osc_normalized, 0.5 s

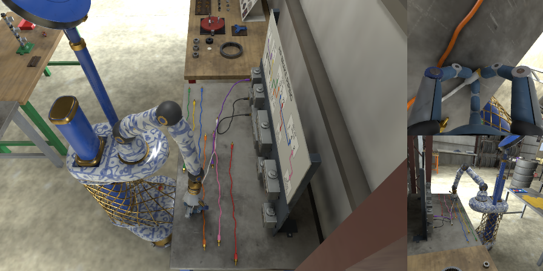R 359 -267 4, -13 -37 -92, -96 -17 21, 18, tips 0 -15 133, 17 10 130, -14 9 133. Base. Camera 475 -745 1305, -4 59 -81, 100 3 -3

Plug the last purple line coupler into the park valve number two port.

[-0.003, -0.001, 0.014, -0.023, 0.006, -0.004, 1.00, 0.000, 0.033, -0.026, -0.029, -0.019, -0.032, 0.064, -0.037, -0.038, 0.000, 0.000, 0.000]
